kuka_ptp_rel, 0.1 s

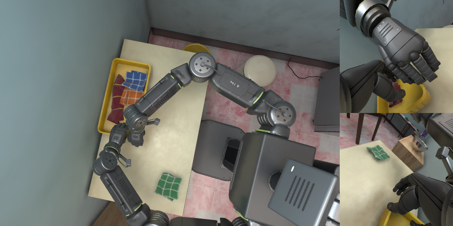R joints 90 23 -93 81 110 -62 -42, 530 2 132, 0 -10 -99, -7 99 -10, 28, tips 13 19 105, 18 60 105, 3 60 105, -10 60 103, -23 62 92. L joints 82 20 -82 61 114 -62 -54, 605 8 133, 1 -11 -99, -7 99 -11, 28, tips 13 -19 104, 18 -60 105, 3 -60 105, -10 -60 102, -23 -61 92. Torso joints 660. Base. Camera 417 -69 995, 2 -7 -100, -96 -27 0

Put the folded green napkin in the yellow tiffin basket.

R: PTP_REL {A1 -0.46, A2 1.54, A3 0.37, A4 2.03, A5 -0.12, A6 1.05, A7 0.13}
R: GRIP(40.3)
R: SET_thumb({thumb_x 0.0, thumb_y -2.0, thumb_z 0.0})
R: SET_index({index_x 0.0, index_y 3.0, index_z 0.0})
R: SET_middle({middle_x 0.0, middle_y 2.0, middle_z 0.0})
R: SET_ring({ring_x 0.0, ring_y 2.0, ring_z 0.0})
R: SET_little({little_x 0.0, little_y 2.0, little_z 0.0})
L: PTP_REL {A1 -0.05, A2 1.76, A3 -0.01, A4 1.90, A5 -0.26, A6 -0.39, A7 0.47}
L: GRIP(40.9)
L: SET_thumb({thumb_x 0.0, thumb_y 1.0, thumb_z 0.0})
L: SET_index({index_x 0.0, index_y -2.0, index_z 0.0})
L: SET_middle({middle_x 0.0, middle_y -2.0, middle_z 0.0})
L: SET_ring({ring_x 0.0, ring_y -1.0, ring_z 0.0})
L: SET_little({little_x 0.0, little_y -1.0, little_z 0.0})
